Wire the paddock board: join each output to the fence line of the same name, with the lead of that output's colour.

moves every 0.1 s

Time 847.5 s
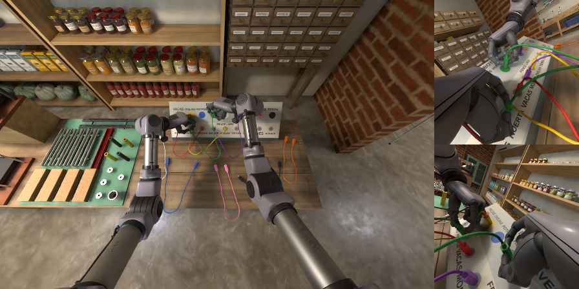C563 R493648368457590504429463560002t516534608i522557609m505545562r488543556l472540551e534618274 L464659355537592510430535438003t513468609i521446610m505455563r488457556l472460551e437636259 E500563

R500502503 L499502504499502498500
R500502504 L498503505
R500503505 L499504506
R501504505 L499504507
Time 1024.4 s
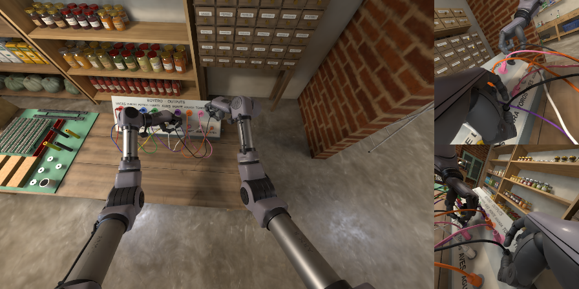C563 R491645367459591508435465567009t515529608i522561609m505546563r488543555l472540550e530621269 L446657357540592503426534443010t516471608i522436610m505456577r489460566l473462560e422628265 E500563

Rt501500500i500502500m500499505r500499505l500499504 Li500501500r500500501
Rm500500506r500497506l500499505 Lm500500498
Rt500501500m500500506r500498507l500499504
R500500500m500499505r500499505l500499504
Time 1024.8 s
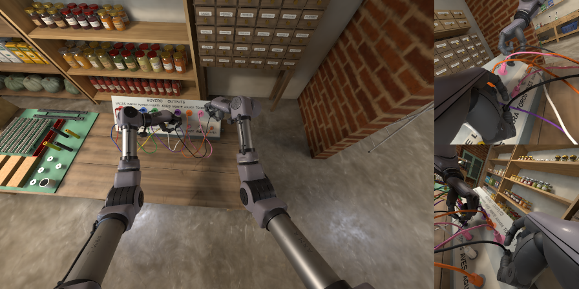C563 R491645367460591507434466567009t515530608i522563609m505545570r489540563l473539555e529622269 L446657357541591502425535443009t515470608i522437609m505457575r489460566l473462560e422628265 E500563

Rm500499504r500500504l500499504 Lm500500499
Rm500499504l500499503 L499499500
Rl500499502 Lm500500499
R500500500
hold
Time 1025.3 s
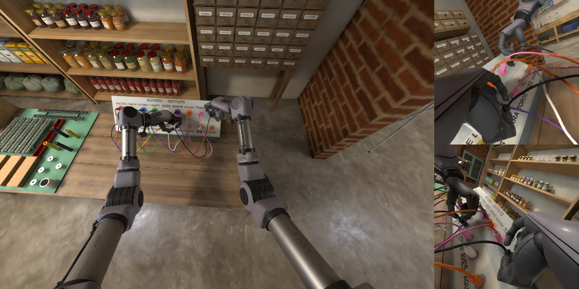C563 R491645366460591507434466567008t515530608i522563609m505544574r489540566l473537559e529622269 L446657357541591502425535443009t515470608i522437609m505456574r489460566l473462560e421628265 E500563

Lr500499500
hold
R500500500500501500500t500503500i500497500 L500499500499499500500t500497500i499503500
R499500500499503500500t500505500i499496500 L501499500498497500500t500495500i499505500
R499500500498504500500i499496500 L502500500499497500500
Rt500503500i499496500 Lt500497500i499504500
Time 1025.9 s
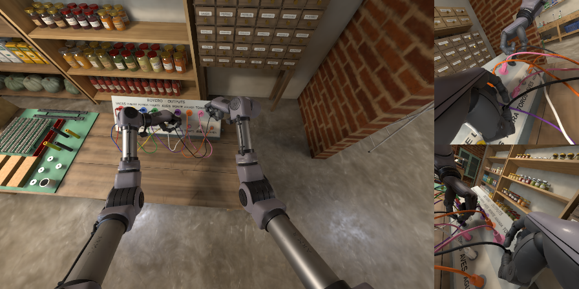C563 R491645366460591507437467570002t515534608i522559609m505544574r489540566l473537559e528622268 L446657356541591502427534440002t515466609i522441610m505456574r489460566l473462560e422629265 E500563

R500501501t500502500 L501501502500499500500t500498500
R500502502t501500499i500498499 L500501502t500502500i500501500
R501503503t501507497i499492496m500500498r500500498l500501498 L500503503t500496498i499505497m500500499r500500499l500500499
R501504505t501514493i499487492m500500497r500500497l500500497 L500505505t501489494i499511493m500500497r500500497l500500497
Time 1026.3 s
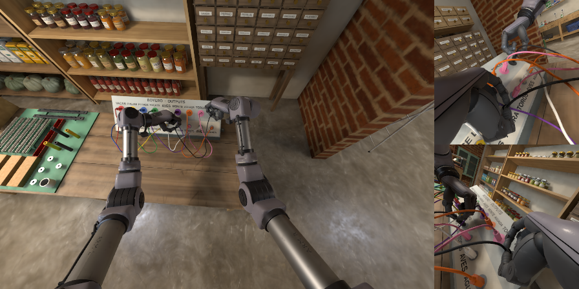C563 R491645367460591507437467570000t517536607i522555608m505544574r489540565l473538559e528622269 L446657357541591502428534440000t517465607i522444609m505456574r489460566l473462559e422629265 E500563

R501505507t501516492i499485490m500500497 L500506507t501483492i499516490
R501508508t501515493i499486491m500500497r500500497l500500498 L501508508t501485493i499514491m500500497r500500497l500500498
R502509510t501514495i499487492m500500497r500500497l500500498 L501510509m500500497r500500497l500500498
R502510510m500500497l500500498 L502509509m500500497l500500498
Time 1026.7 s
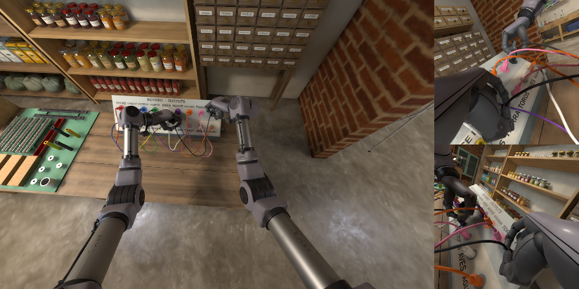C563 R491647368460591507437467570000t516537605i522554608m505544570r489540561l473538556e529620271 L446659359541591503428534440000t516463605i522445608m505456570r489460562l473462556e423627267 E500563

R501509509t502513496m500500497r500501497l500500498 L501510508t502486495m500500497r500500497l500500498
Rm500500497l500501498 Lt502484494i499515490m500500497l500500498
R502507508t502516495i499486491m500500497r500501497l500501498 Li499516490m500500497r500499497l500499498
R502505506t502517495i499485491m500500497l500501498 Lt503483494m500500497l500499498
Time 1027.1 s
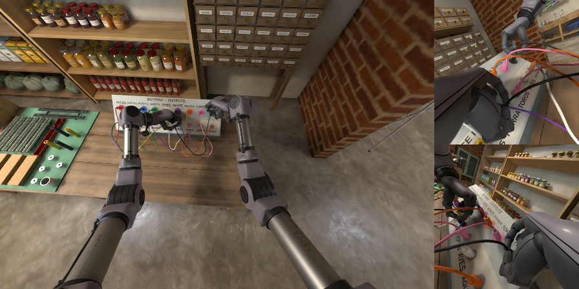C563 R491647369460591508437466570000t516537604i522554607m505544566r488541558l473538553e529620271 L446659359541591504428534440000t516463605i522445608m505456566r488459559l473462554e423627267 E500563

R502503504i499485490m500500497r500501498 Lm500500497r500499498l500499498
R501501503i499485490m500501498l500501499 Lr500499498l500499498
R501500503t502515495i499486491r500501499l500501499 L501510509
Rt502513496i499487492 Lm500499499r500499499l500499499
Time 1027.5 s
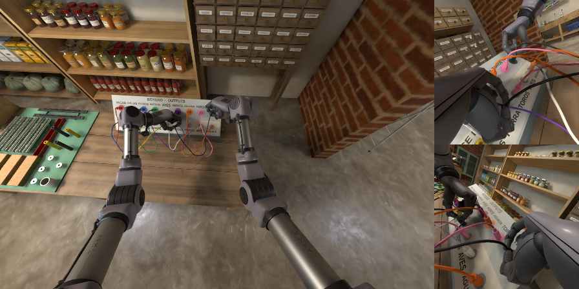C563 R491646368460591507437467571000t515539605i522554608m505545563r488542556l472540551e529621270 L446658359541591503428534440000t516464604i522446607m505456564r488458556l472460551e423627267 E500563

R500500504t502510496i499489493l500501499
Rt502508498i499491495
Rt501506499i499493496
Rt501503500i499495498 L501508508
Rt501502500i500496498 L500506506
Rt501501501i500497499 L500503504
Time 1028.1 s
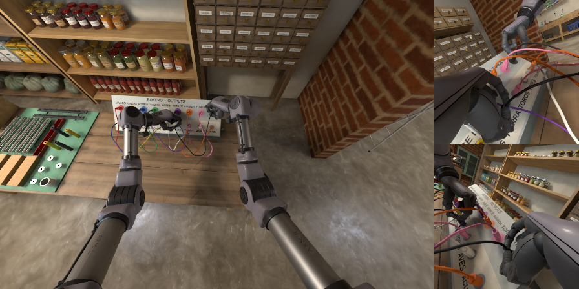C563 R491646368460591507437467571000t516538606i522554609m505545563r488543556l472540551e529621270 L446658358540591504428534440000t516464605i522446608m505455563r488457556l472460551e423628266 E500563

Rt500501501m500500501r500500501l500499501 L500501503
Rt500501501i500498499m500499502r500499502l500499502 L500501503
Rm500499503r500499503l500499503 Lt502485494i499514490
Rt500500501i500499499m500499503r500499503 L501501503t502488496i499512492m500500499
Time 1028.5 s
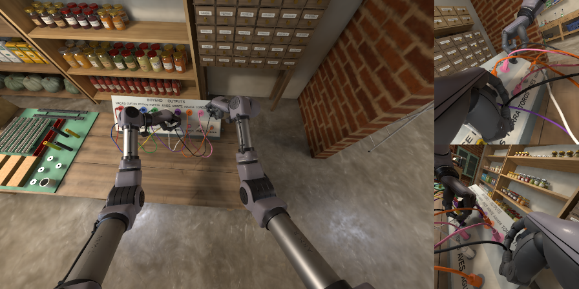C563 R491646368460591507437467570000t516537606i522554609m505544566r488542559l473539553e529621270 L446658358540592503428534440000t515463606i522446609m505455563r488457556l472460551e422628266 E500563

Rm500500503r500499503l500499502 Lt501491497i499510494
Rl500499502 Lt501493498i499508495
Rt499499502i500501500m500500502r500500502 Lt501495499i500505496m500500501r500500501
Rt499490504i501510502m500500504r500500503l500500503 Lt500506504i501493500m500501505r500501504l500501503
Rt499482504i502520502m500500505r500499505l500499504 Lt500518504i502480502m500503508r500503507l501503506
Rt499479504i502522502m500500505l500499504 Lt499522504i502477503m500500508r500501506l500501505
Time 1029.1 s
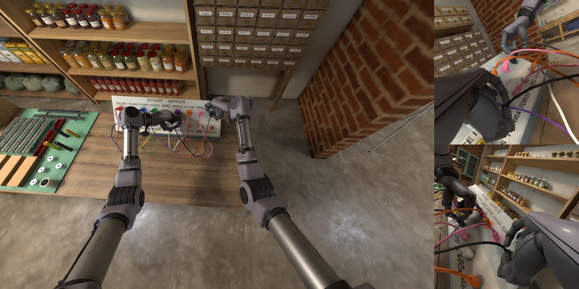C563 R491646368460591508437467570010t516530609i522564611m505544571r489541563l473538557e529621270 L446658358540591503428534440005t517467607i522438610m505456567r488459559l473461554e423628266 E500563

Rt499483502 Lt499521502i502483501m500500508r500501507l500501506
Rt500493499r500500501 Lt500510500i501493500m500499506r500500507l500500506
Lt500503500m500500505r500501503l500501505
Ll500500501
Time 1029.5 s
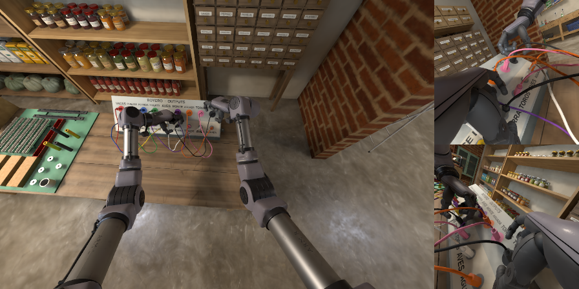C563 R491646368460591507437467570032t516514610i524579611m505544574r489540566l473537560e529621270 L446658359540591503428534440032t516487610i524422611m505456576r489460567l473462561e423628266 E500563

R501498500 L499497501t500499500r500500499l500500498
R503493500 L496492501l500500498
R505488499 L494484497m500500499
R505484496 L493475490
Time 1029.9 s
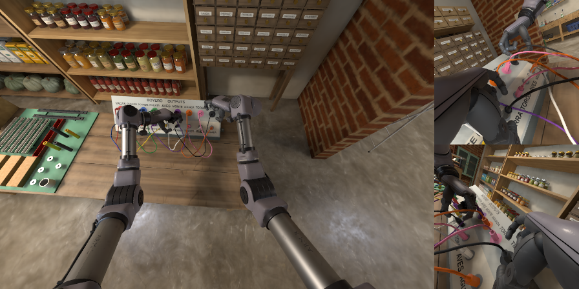C563 R492643368460591507437467570032t516515610i524579611m505544574r489540566l473537560e529621270 L445655358541591502428534440031t516485610i524422611m505456577r489460566l473463560e421627266 E500563

R503481490 L492469482m500500498
R502477484 L491468475m500500498
R502475480499499501500 L487471472
R504474477499498501500 L479471474
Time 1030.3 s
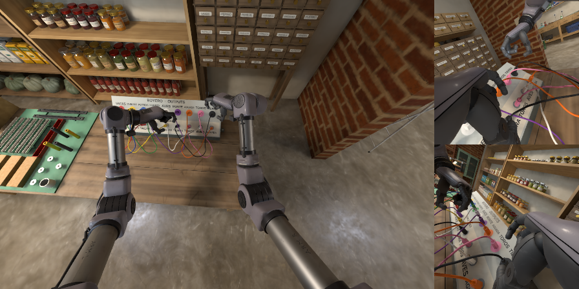C563 R493634362459591507437467570032t516515610i524579611m505544574r489540566l473537560e527624267 L440642349540592503428534440031t516485610i524422611m505456575r489460566l473463560e413631259 E500563

R507474477499497501500 L469474480
R510473476 L459475488
R512472479 L456478493
R514470483500501500500 L456479495
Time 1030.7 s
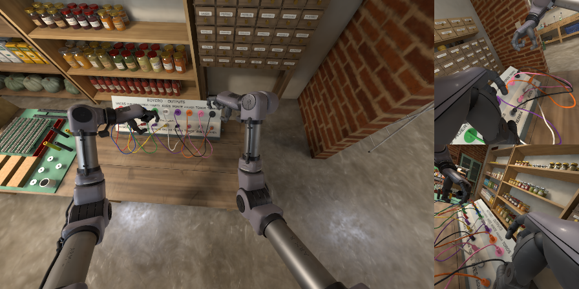C563 R497622352458591506436466569032t516515610i524579611m505544574r489540566l473537560e527626264 L424631342540591503428534440031t516485610i524422611m505456574r489460566l473463560e397625254 E500563

R514472487500502499500 L462482496
R510479490 L473487497
R506488494500500499500 L485493498
R503495498 L494498499
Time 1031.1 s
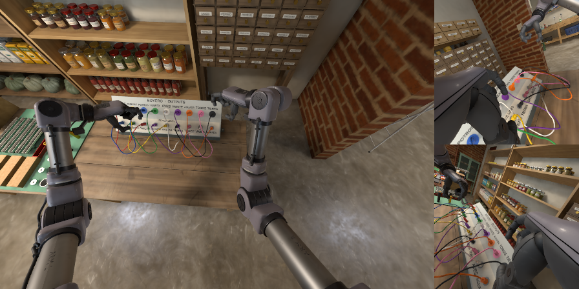C563 R502613347460591507437467570032t516515610i524579611m505544574r489540566l473537560e527625265 L412625341541591502428534440031t516485610i524422611m505456574r489460566l473463560e389618253 E500563

hold
L500500500
hold
R500500500
